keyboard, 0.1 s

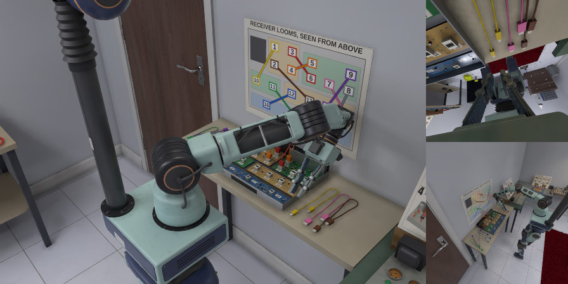R 230 891 1049, -55 71 -44, 62 -1 -79, 21. Base. Camera 991, -3 55 84, 100 6 0

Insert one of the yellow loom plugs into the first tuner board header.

-
